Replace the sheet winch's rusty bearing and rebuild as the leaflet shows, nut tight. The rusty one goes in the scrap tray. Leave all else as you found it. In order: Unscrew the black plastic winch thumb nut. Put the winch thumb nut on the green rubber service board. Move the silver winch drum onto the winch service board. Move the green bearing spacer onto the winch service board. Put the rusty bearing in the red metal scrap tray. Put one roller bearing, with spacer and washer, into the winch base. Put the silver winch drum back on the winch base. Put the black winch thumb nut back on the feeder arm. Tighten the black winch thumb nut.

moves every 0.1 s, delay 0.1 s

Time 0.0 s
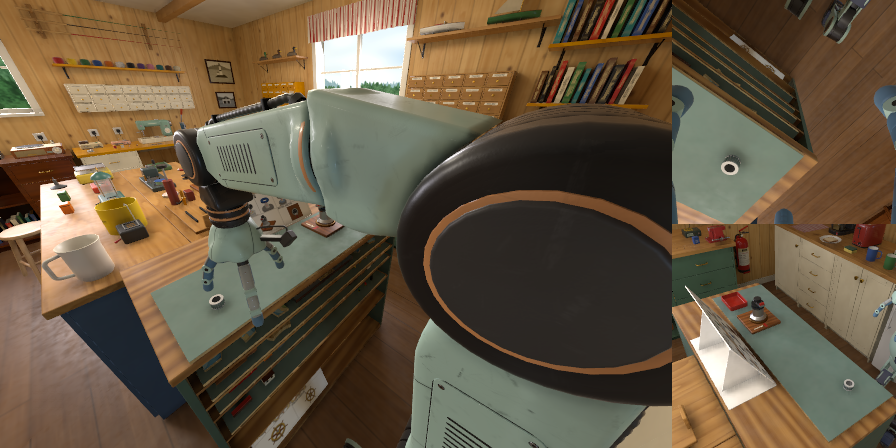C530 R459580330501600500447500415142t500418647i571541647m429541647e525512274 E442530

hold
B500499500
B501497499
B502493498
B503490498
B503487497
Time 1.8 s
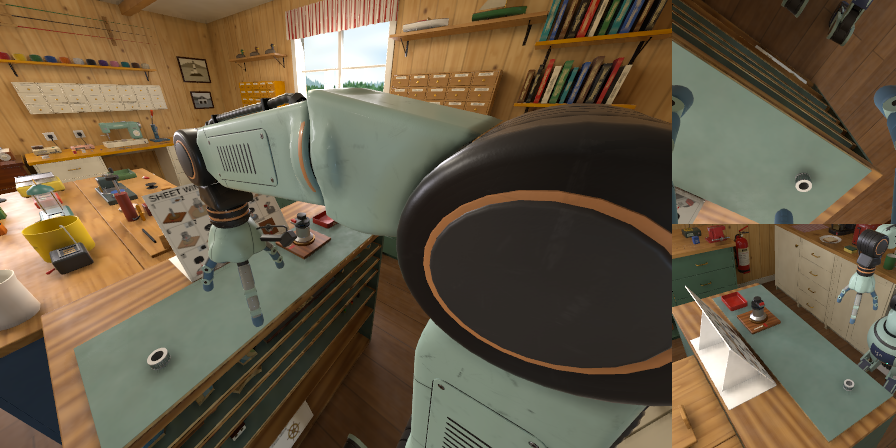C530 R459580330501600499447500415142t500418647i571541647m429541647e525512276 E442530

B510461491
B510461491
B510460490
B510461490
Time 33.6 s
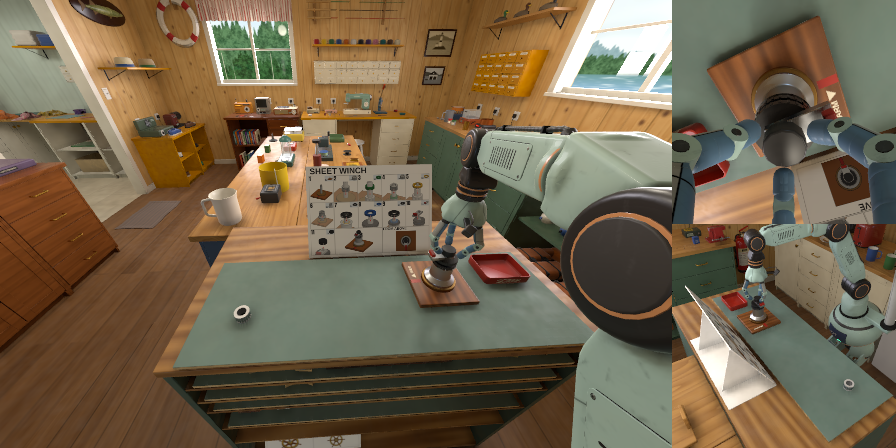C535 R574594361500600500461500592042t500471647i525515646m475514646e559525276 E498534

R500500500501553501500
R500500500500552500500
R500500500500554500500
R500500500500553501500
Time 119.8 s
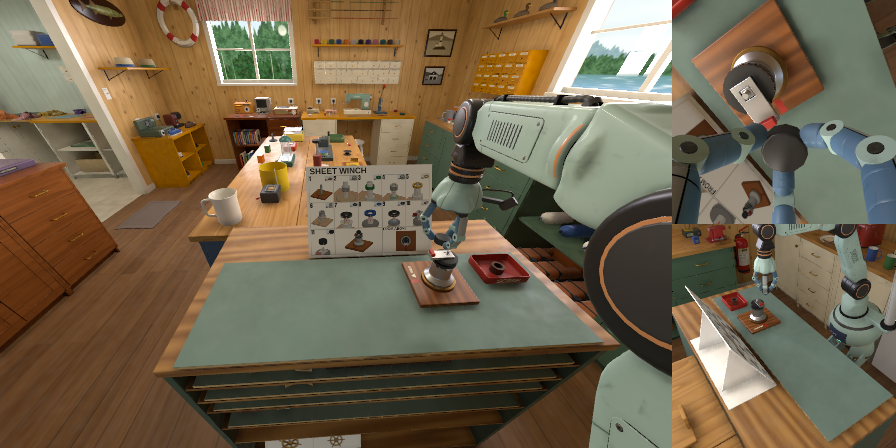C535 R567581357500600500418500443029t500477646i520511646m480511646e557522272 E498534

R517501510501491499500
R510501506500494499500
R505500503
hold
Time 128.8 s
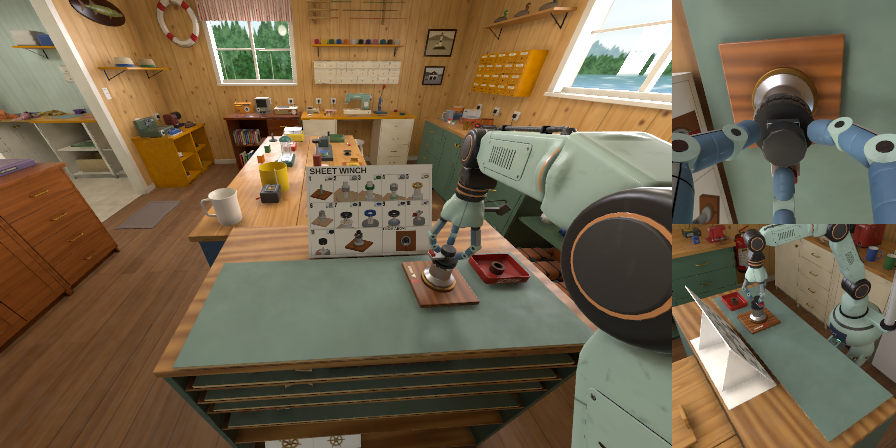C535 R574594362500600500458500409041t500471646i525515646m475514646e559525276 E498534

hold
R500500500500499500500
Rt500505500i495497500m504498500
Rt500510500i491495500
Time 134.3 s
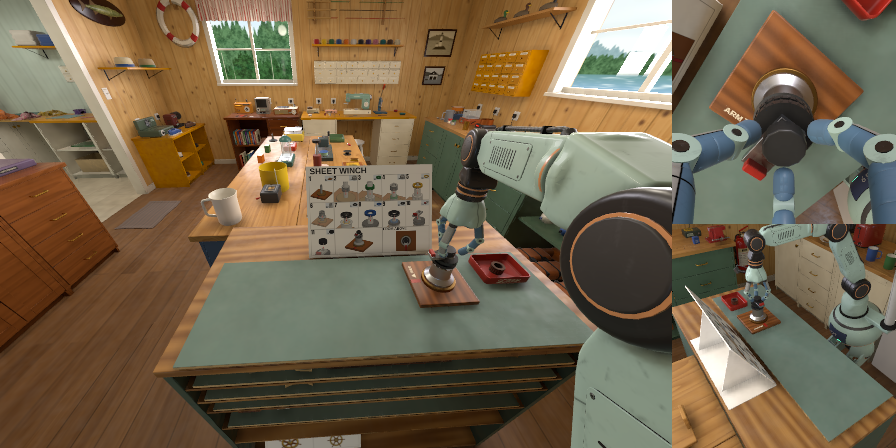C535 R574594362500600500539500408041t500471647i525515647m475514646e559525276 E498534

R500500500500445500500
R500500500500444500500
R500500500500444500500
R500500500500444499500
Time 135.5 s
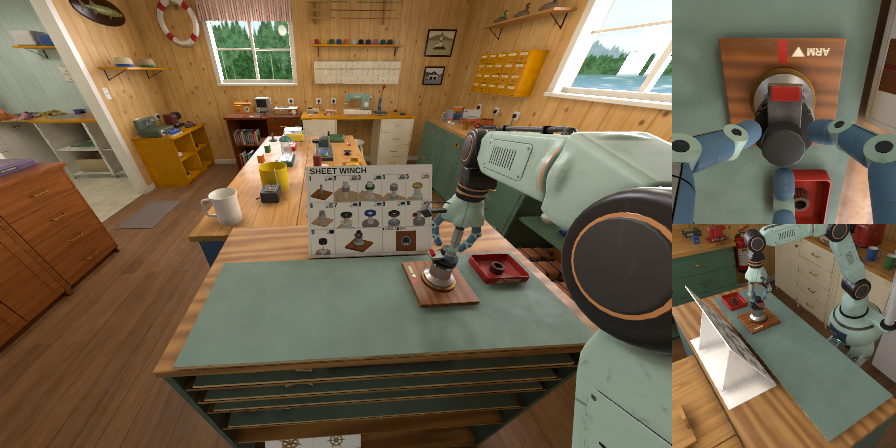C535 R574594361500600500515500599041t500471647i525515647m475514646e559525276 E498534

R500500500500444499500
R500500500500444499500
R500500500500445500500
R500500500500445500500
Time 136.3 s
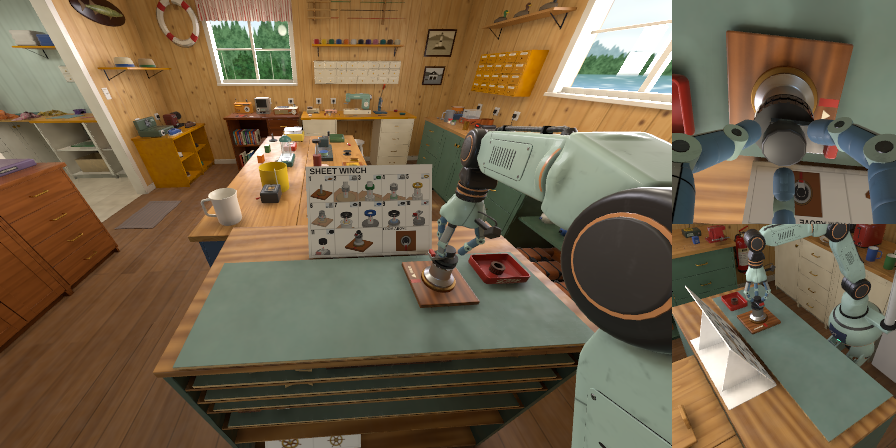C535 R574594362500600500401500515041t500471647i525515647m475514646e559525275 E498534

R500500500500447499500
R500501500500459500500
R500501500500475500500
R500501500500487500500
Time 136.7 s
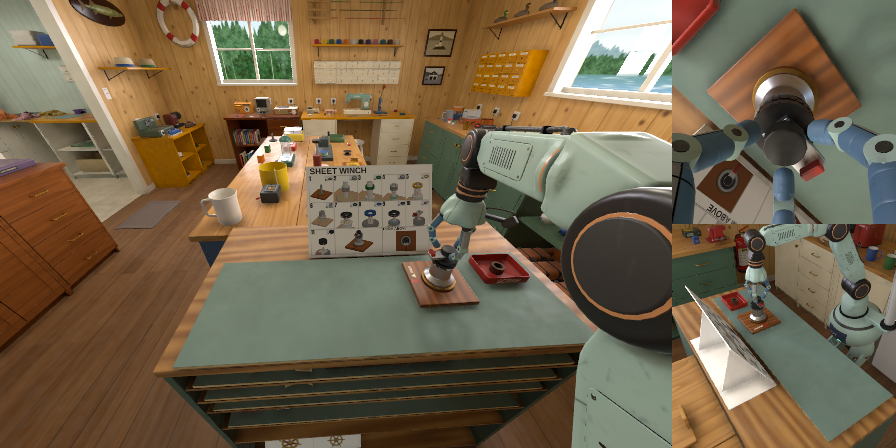C535 R574595362500600500415500447041t500471647i525515647m475514646e559525276 E498534

hold
hold
Rt500505500i496497500m505497500
Rm509495500
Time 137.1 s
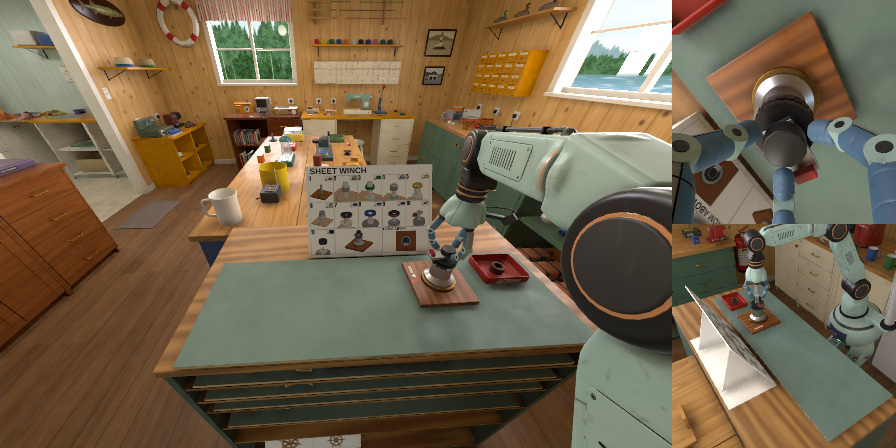C535 R574595362500600500417500444041t500471647i525515647m475514646e559525276 E498534

Rt500505500i496497500m504498500
Rt500505500i495497500
Rt500503498i496498498m504498498
Rt500508496i490494495m511493495
Rt500510495i487493493m515491493
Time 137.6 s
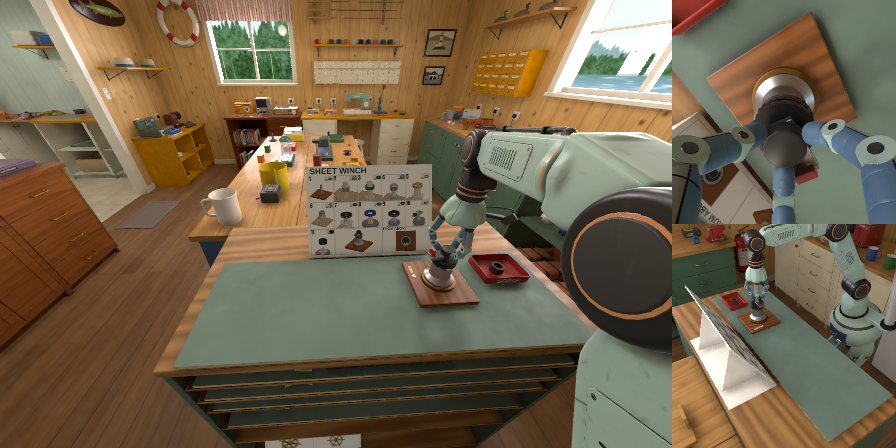C535 R574595362500600500417500444030t500477646i521512646m480511646e559525276 E498534

Rm514492494
hold
Ri488493495
hold
R500500500500504500500
R500500500500523500500
R500500500500543500500
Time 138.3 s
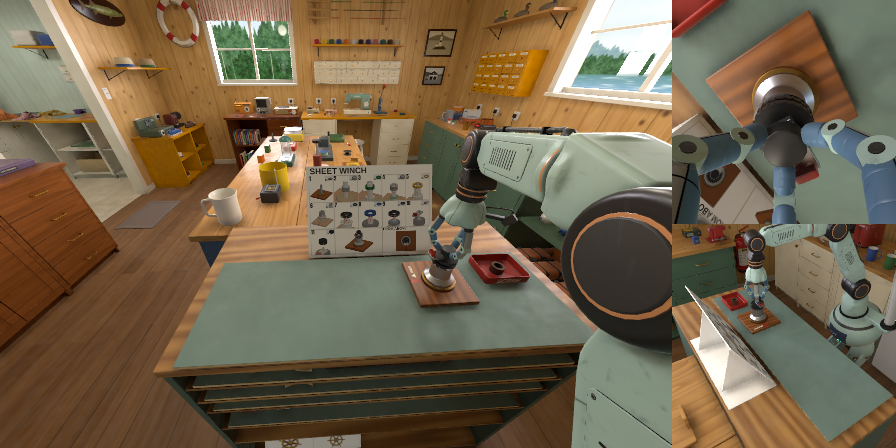C535 R574595362500600500410500457030t500477646i521511646m481512646e559525275 E498534

R500500500500552500500t500510496i487493494m513491494
R500500500500554501500t500512496i485492493m514490493
R500500500500554501500t500513495i483492492m516489492
R500500499500554501500t500514494i482491491m516489491
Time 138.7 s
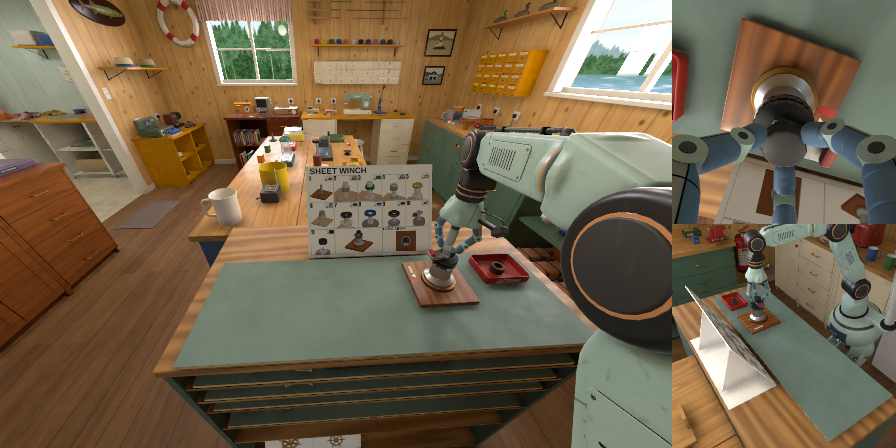C535 R574595362500600500406500533030t500477646i521511646m481512646e559525276 E498534

R500500500500555501500
R500500500500554501500i483491492m517488491
R500500500500555501500
R500500500500555501500
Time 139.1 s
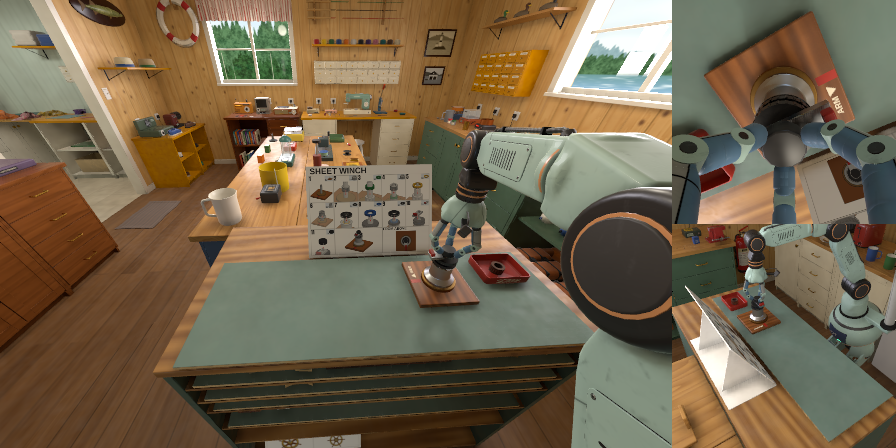C535 R574595362500600500460500591030t500477646i520512646m481511646e559525276 E498534

R500499500500554500500
R500499500500554500500
R499500500500554501500
R500500500500555501500
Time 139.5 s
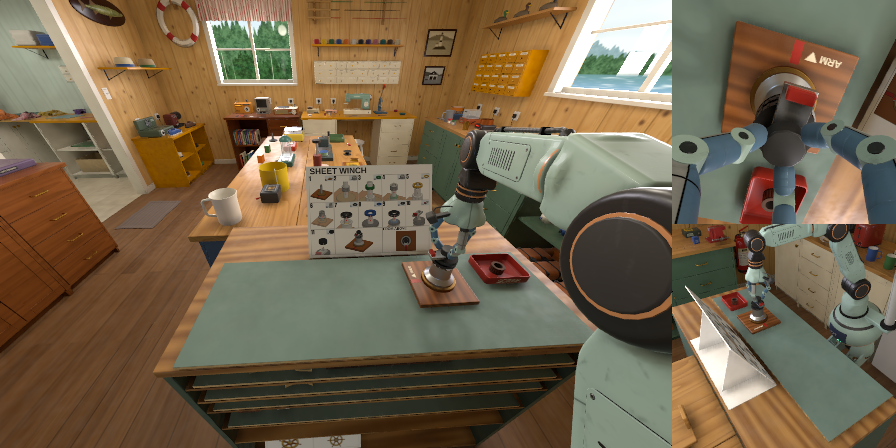C535 R574595361500600500539500592030t500477646i520512646m480511646e559525276 E498534

R500499500500554501500
R500499500501554500500
R500500500501555500500
R500499500500554501500
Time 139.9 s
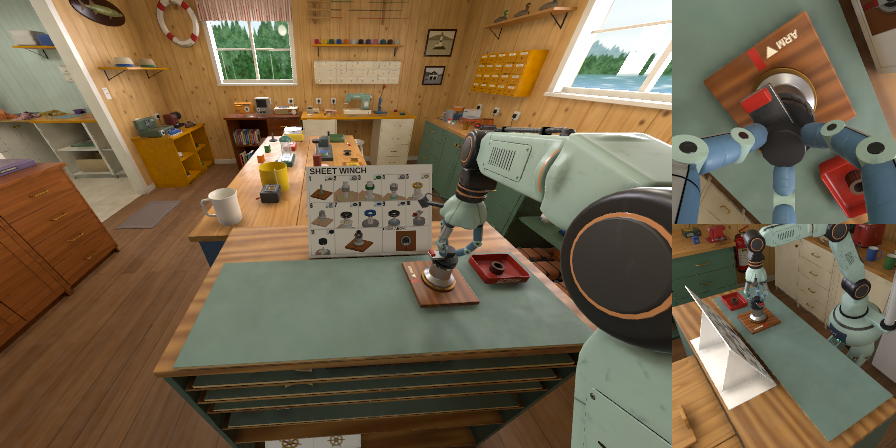C535 R574595361500600500594500535030t500477646i520512646m480511646e559525276 E498534

R500499501500554501500
R500500501500555500500
R500499500500554500500
R500499500501554500500
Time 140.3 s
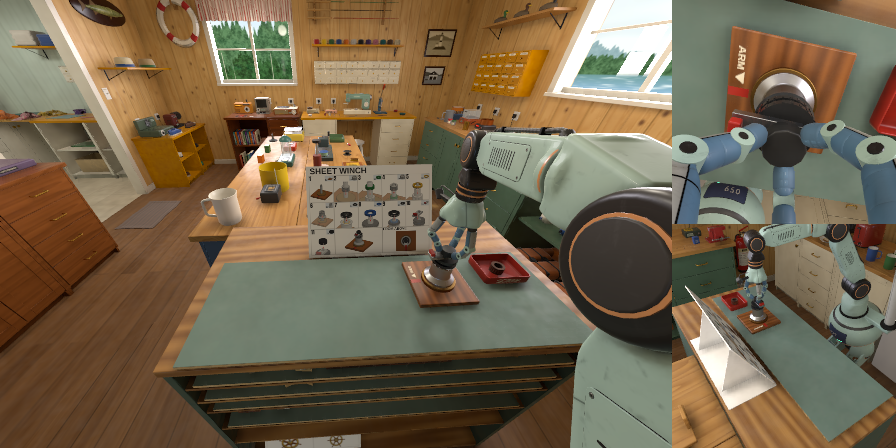C535 R574595361500600500585500447029t500477646i520512646m480511646e559525276 E498534

R500499500501554500500
R500499500500554500500
R500499501500553501500
R500499500500550500500t500511496i487493494m513491494
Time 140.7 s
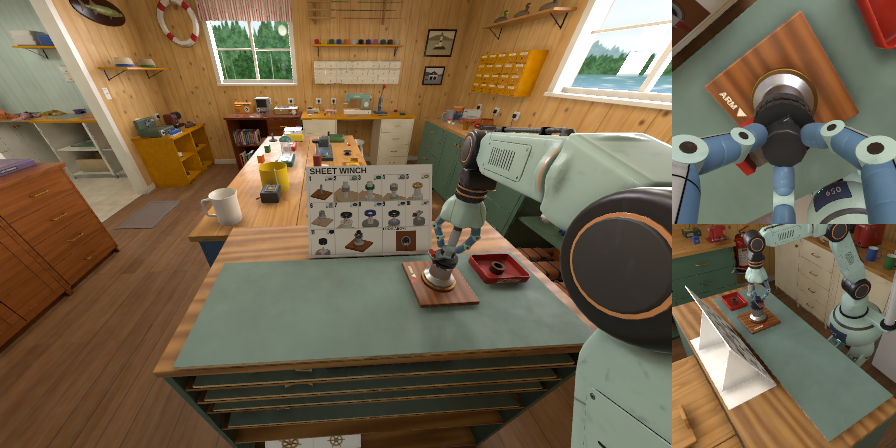C535 R574595361500600500530500404030t500477646i520512646m480511646e559525276 E498534

R500499500500531500500t500503499i496497498m505497498
R500499500500512500500t500499500i501500500m499500500
Rt500497500i503502500m497501500
Rt500496500i503502500m496501500
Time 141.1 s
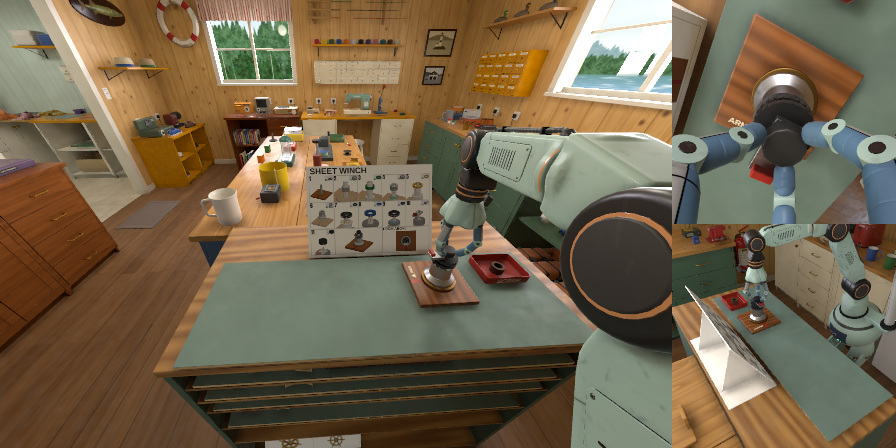C535 R574595361500600500502500400034t500475647i522512647m479513647e559525276 E498534

hold
Rm498501500
Rt500499500m499501500
R500500500500499500500m499501500
R500500500500492500500t500499500i501501500
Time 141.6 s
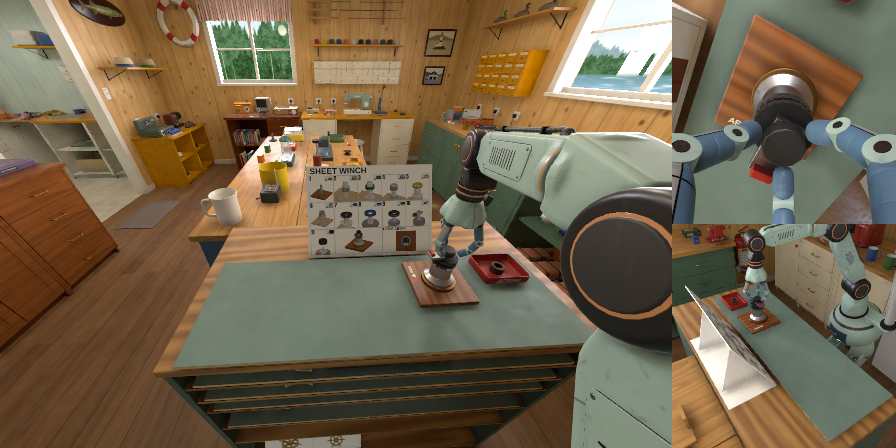C535 R574595361500600500502500400039t500472647i524514647m476514647e559525276 E498534

R500499500500482500500
R500499500500466500500
R500499500500452500500
R500500500500445499500
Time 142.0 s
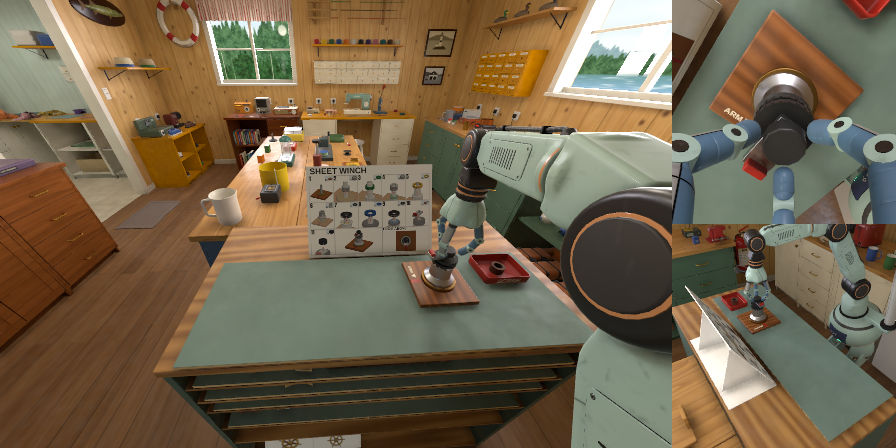C535 R574594361500600500539500408041t500471647i525515647m475514647e559525276 E498534

R500500500500445499500
R500500500500444500500
R500500500500444500500
R501500500500444500500
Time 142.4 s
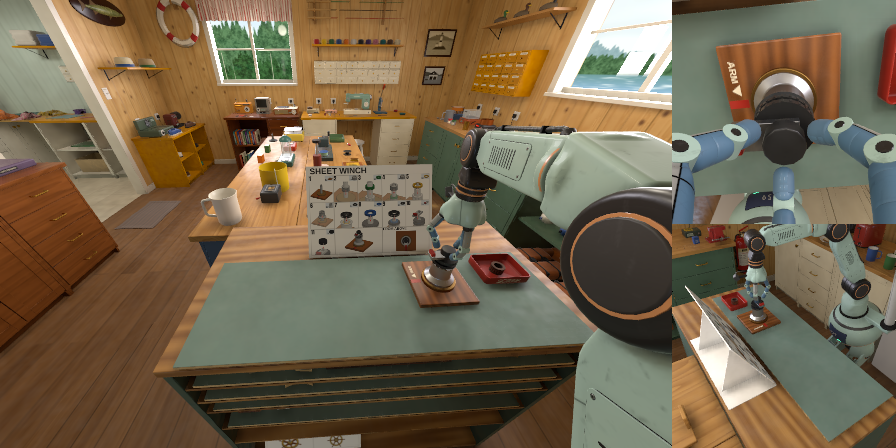C535 R574594361500600500597500476041t500471647i525515647m475514647e559525276 E498534

R500500500500444499500
R500500500500445499500
R500500500500444500500
R500500500500445500500
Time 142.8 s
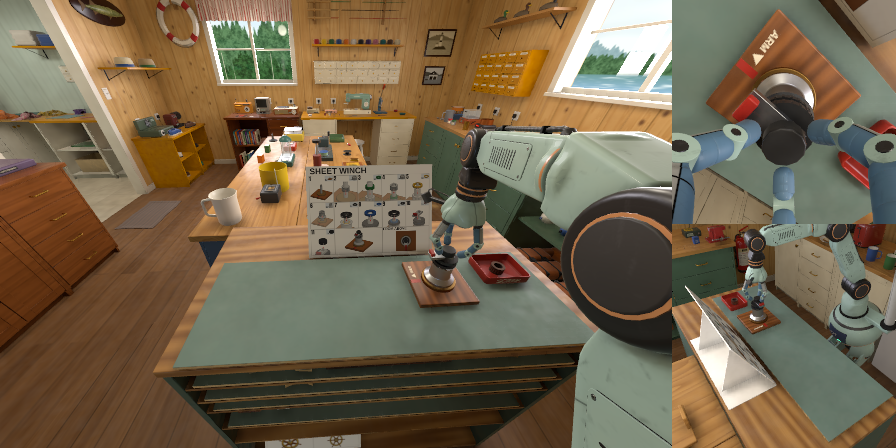C535 R574594361500600500588500547041t500471647i525515647m475514647e559524275 E498534

R500500500500445499500
R500500500500444499500
R500500500499444499500
R500500500499444500500
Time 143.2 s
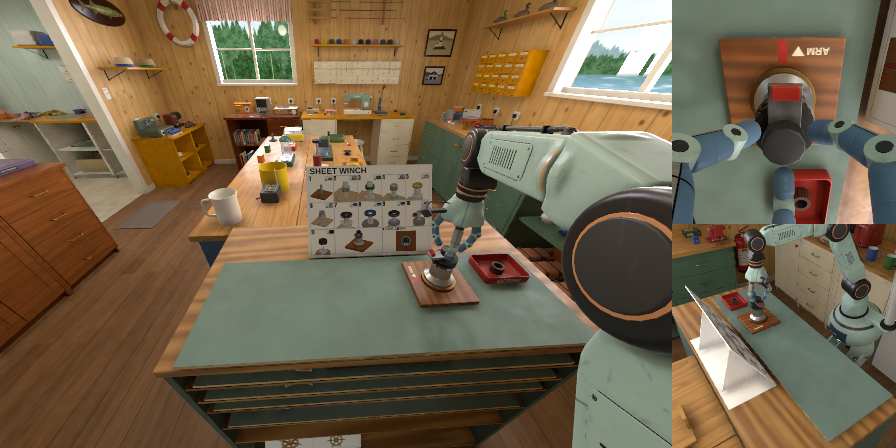C535 R574594361500600500525500597041t500471647i525515647m475514647e559524275 E498534

R500500500500444500500
R500500500500444499500
R500500500500444499500
R500500501500444500500
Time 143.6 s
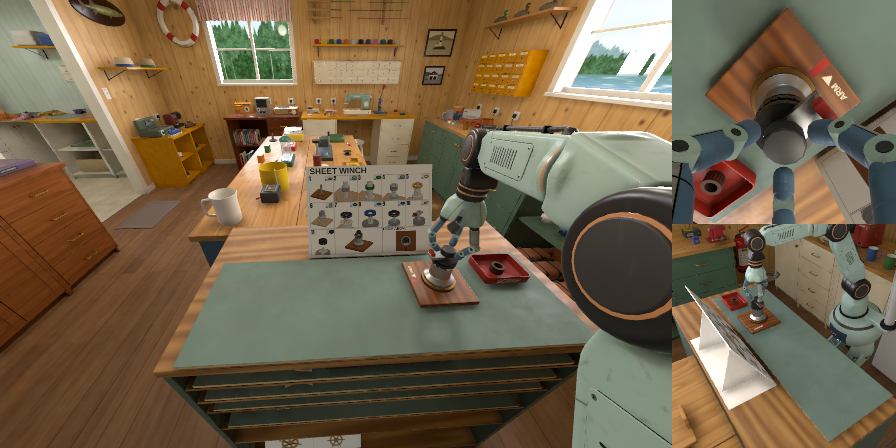C535 R574594361500600500445500583041t500471647i525515647m475514647e559525276 E498534

R500500500500445500500
R500500500500445499500
R500500500500445499500
R500500500500444499500
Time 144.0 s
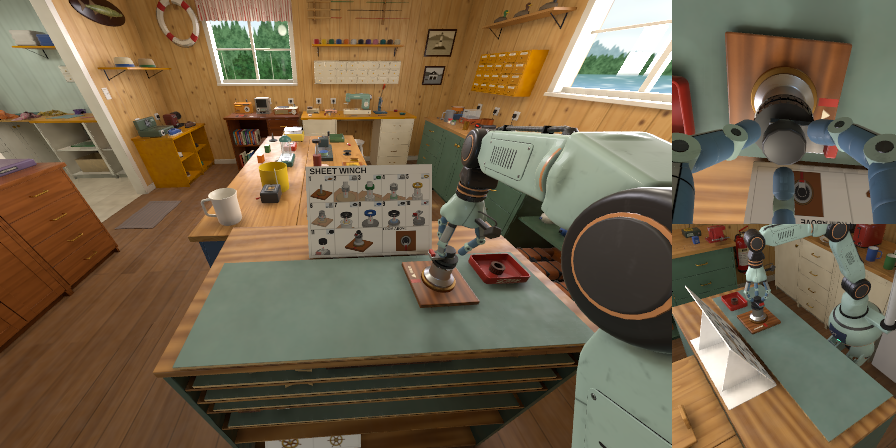C535 R574594362500600500401500515041t500471647i525515647m475514647e559525276 E498534

R500500500500448499500
R500501500500460500500
R500503500500474500500
R500502500500488500500
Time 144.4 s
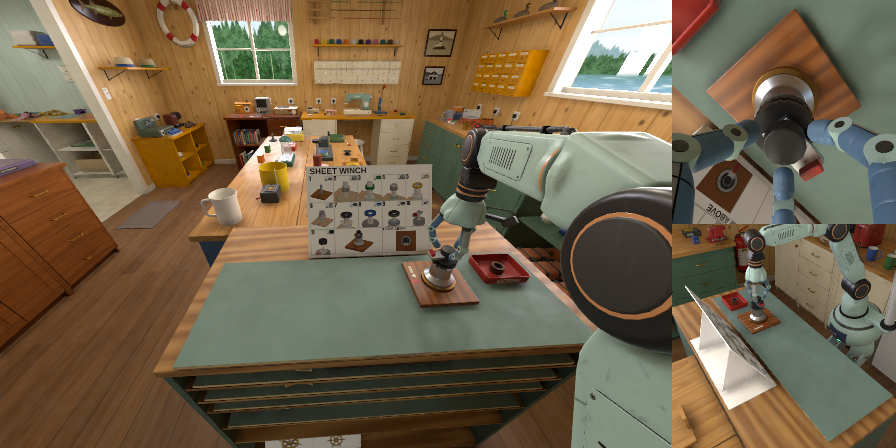C535 R574595362500600500414500449041t500471647i525515647m475514647e559525276 E498534

hold
R500500500
Rt500505500i495497500m505498500
Ri491495500
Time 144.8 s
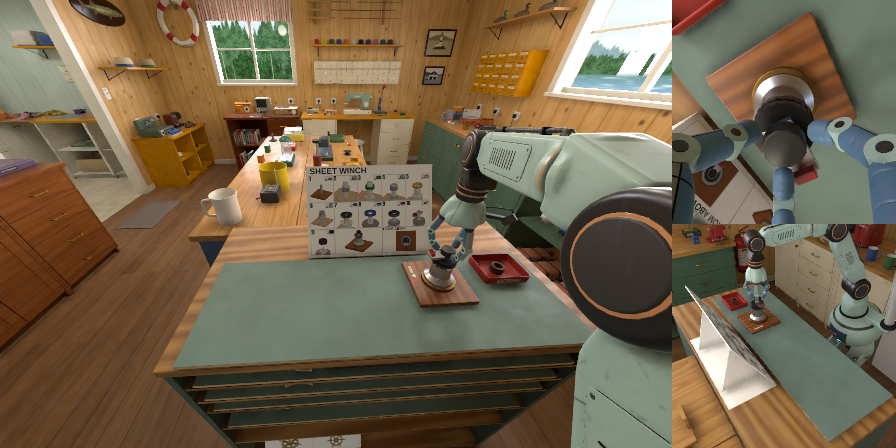C535 R574595362500600500417500444040t500472647i525514647m476514647e559525276 E498534

Rt500505500i496497500m505497500
Rt500505500i500499500m505497500
Rt500503499i496497498m504498498
Rt500507497i488493495m510494495
Rt500510495i484491493m513492493
Rm513493494
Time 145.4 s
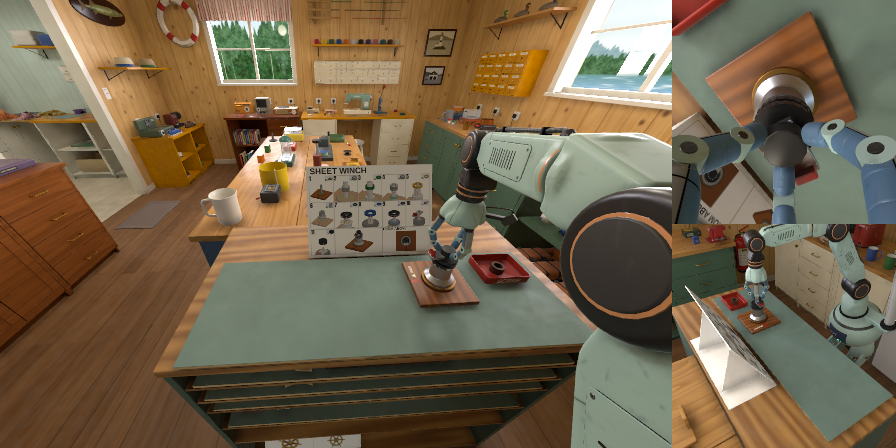C535 R574595362500600500417500444030t500477646i520512647m480511646e559525276 E498534

R500500500i486492494
R500500500500503500500
R500500500500522500500
R500500500500543500500i486493494
R500500500500553500500i485493493m513493494
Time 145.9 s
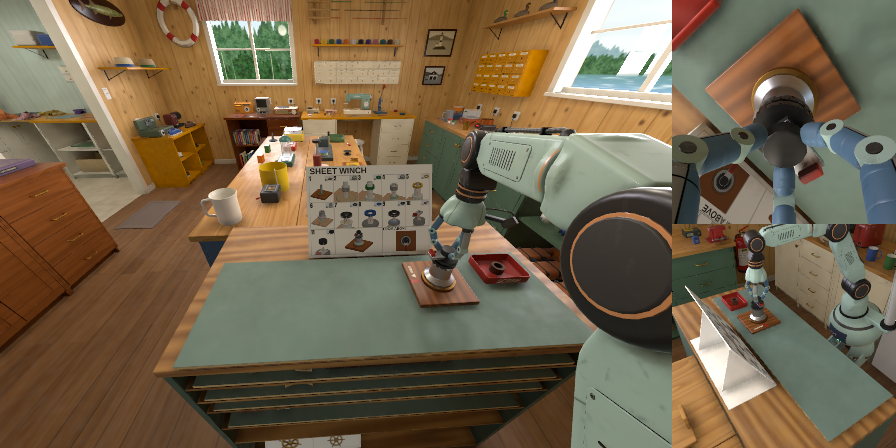C535 R574595362500600500404500473030t500477646i520511647m480512646e559525276 E498534

R500500500500554500500t500511496i483492492m515491493
R500500500500554501500t500512495i481490491m517490492
R500500500500554501500t500513494i481490490m518490491
R500500500500555500500
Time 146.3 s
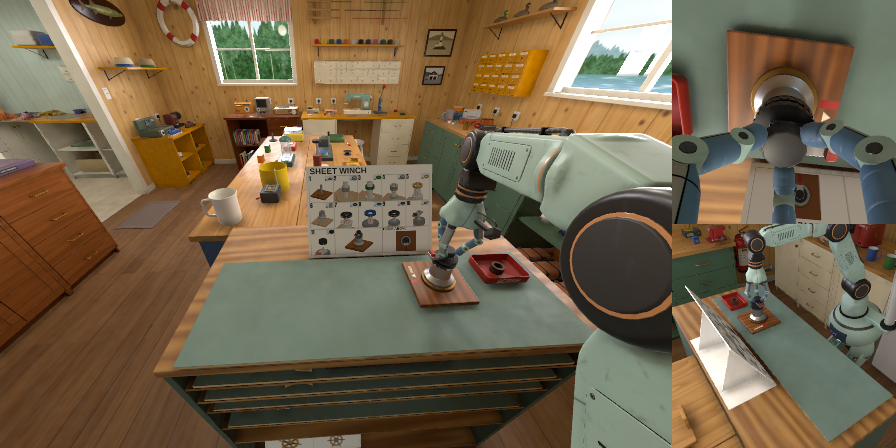C535 R574595361500600500414500552030t500477646i520511647m480512646e559525276 E498534

R500500500500554500500
R500500500500554501500
R500500500500554501500
R500499500500554500500
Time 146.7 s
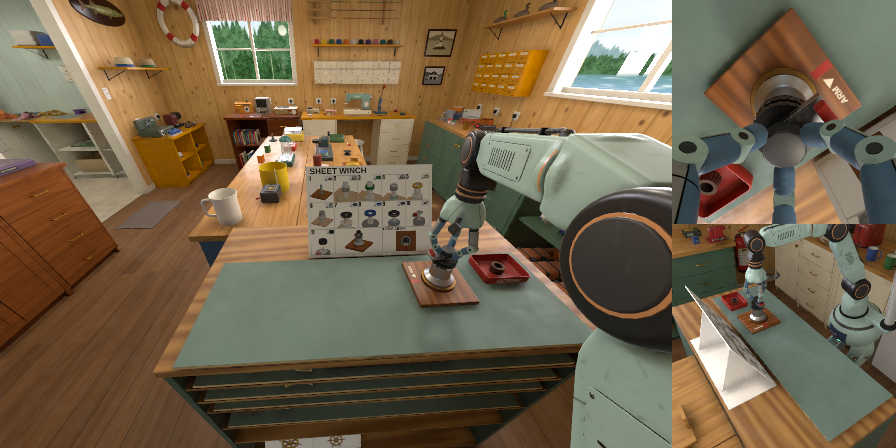C535 R574595361500600500479500598029t500477646i520511647m480512646e559525276 E498534

R500499500500554500500
R500500500501554500500
R500500500501554500500
R500499500500555501500
